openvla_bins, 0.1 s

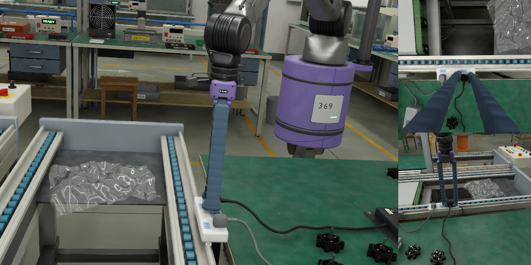R 33 164 1162, -8 95 32, 1 -32 95, 28. Camera 613, 8 -95 -32

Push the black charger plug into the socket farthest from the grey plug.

128 129 129 128 128 128 26
